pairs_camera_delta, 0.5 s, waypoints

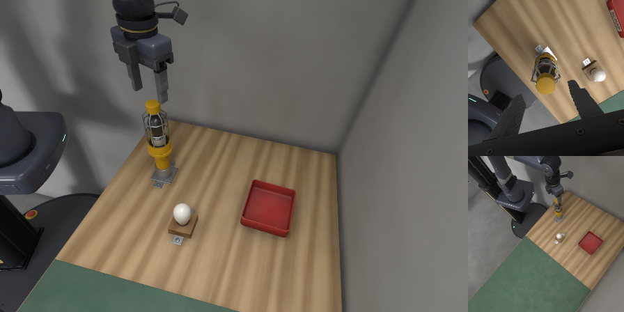R -179 -139 575, -8 69 72, 83 44 -34, 64. Camera 604, 7 -69 -72

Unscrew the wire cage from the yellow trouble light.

position x=-1 y=+17 z=+19 rotation rx=-3.9 ry=+33.2 rz=+34.2
